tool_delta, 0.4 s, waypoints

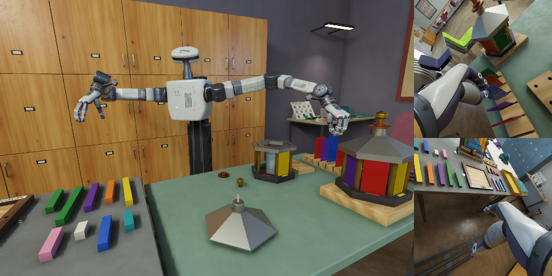R -574 86 971, 0 100 0, -35 0 -94, 96, tips 15 -12 123, 21 106 124, 4 106 125, -13 107 122, -28 104 102. L 594 192 898, 0 100 0, -25 0 97, 0, tips 15 -38 124, 23 -53 125, 7 -52 125, -10 -40 60, -21 -40 54. Base. Camera 368, -1 21 98, 100 4 0

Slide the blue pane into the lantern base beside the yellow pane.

R499500500 L546503429501499472500t501488495i499506497m499507497r500499497l500499498 B500500500
